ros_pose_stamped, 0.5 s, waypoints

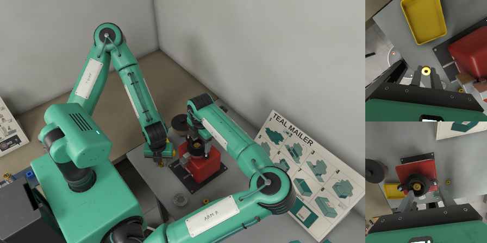R 485 -4 214, -1 -1 -100, 1 -100 1, 66. L 347 87 94, 1 0 -100, 76 -65 1, 23. Base. Camera 62 -536 1142, 36 55 -76, 80 -59 -5
right_pose: {position: {x: 0.4849, y: -0.0039, z: 0.2143}, orientation: {x: 1.000, y: 0.003, z: -0.005, w: 0.005}}
right_gripper: {position: 0.0661}
left_pose: {position: {x: 0.3468, y: 0.0868, z: 0.0942}, orientation: {x: 0.908, y: 0.418, z: 0.003, w: 0.002}}
left_gripper: {position: 0.0226}
base: {forward: 0.0000, left: 0.0000, turn_left: 0.000}

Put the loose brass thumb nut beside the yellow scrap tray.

right_pose: {position: {x: 0.4876, y: 0.0242, z: 0.2069}, orientation: {x: 1.000, y: 0.003, z: -0.003, w: 0.002}}
left_pose: {position: {x: 0.3379, y: 0.0877, z: 0.0195}, orientation: {x: 0.947, y: 0.322, z: 0.001, w: 0.000}}
left_gripper: {position: 0.0001}
base: {forward: 0.0000, left: -0.0001, turn_left: 0.000}
